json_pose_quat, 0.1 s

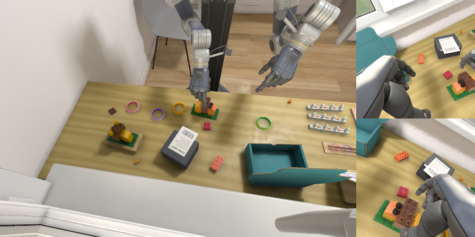R 394 -8 876, 3 20 -98, 99 -11 0, 48, tips 15 4 124, 15 90 125, 6 44 74, -10 40 66, -21 39 59. L 390 178 1002, -7 -40 -92, -99 17 0, 48, tips 15 -4 124, 15 -90 126, 6 -44 74, -10 -40 66, -21 -39 60. Base. Camera 869 -10 1521, -48 -14 -87, -16 98 -7
{"right": {"position": [0.394, -0.008, 0.876], "rotation": [0.067, -0.742, -0.662, -0.077], "gripper": 0.048, "thumb": [0.015, 0.004, 0.124], "index": [0.015, 0.090, 0.125], "middle": [0.006, 0.044, 0.074], "ring": [-0.010, 0.040, 0.066], "little": [-0.021, 0.039, 0.059]}, "left": {"position": [0.390, 0.178, 1.002], "rotation": [0.157, 0.631, -0.748, 0.134], "gripper": 0.048, "thumb": [0.015, -0.004, 0.124], "index": [0.015, -0.090, 0.126], "middle": [0.006, -0.044, 0.074], "ring": [-0.010, -0.040, 0.066], "little": [-0.021, -0.039, 0.060]}, "base": [0.000, 0.000, 0.000]}

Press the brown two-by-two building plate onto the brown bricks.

{"right": {"rotation": [0.067, -0.742, -0.663, -0.077], "gripper": 0.050, "thumb": [0.015, 0.002, 0.125], "index": [0.015, 0.093, 0.126], "ring": [-0.010, 0.040, 0.065]}, "left": {"position": [0.390, 0.177, 1.002], "thumb": [0.015, -0.003, 0.124], "little": [-0.021, -0.039, 0.059]}}
